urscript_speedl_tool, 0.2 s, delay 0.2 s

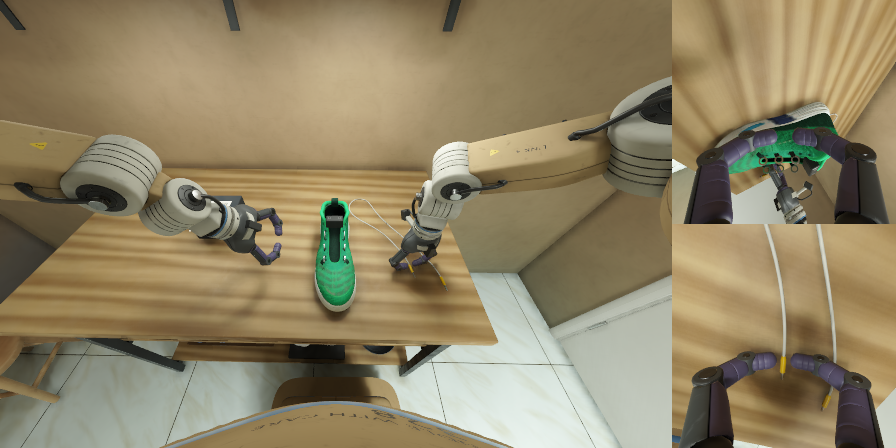R 195 518 312, 0 100 0, 96 0 27, 14, tips 0 -16 130, 0 15 131. L -129 417 322, 42 82 38, 0 -42 91, 15, tips 0 17 130, 0 -15 131. Base. Head 0 48. Camera 520, 0 75 67, 100 0 0

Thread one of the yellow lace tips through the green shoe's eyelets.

speedl(in_tool([0.000, 0.000, 0.000, 0.00, 0.00, 0.00]), a=5) # right
rq_move(226) # right
set_thumb([0.000, 0.000, 0.000]) # right
set_index([0.000, 0.000, 0.000]) # right
speedl(in_tool([0.000, 0.000, 0.000, 0.00, 0.00, 0.00]), a=5) # left
rq_move(231) # left
set_thumb([0.000, -0.011, 0.004]) # left
set_index([0.000, -0.012, 0.008]) # left
set_base([0.000, 0.000, 0.00])
set_head([0.00, 0.00])
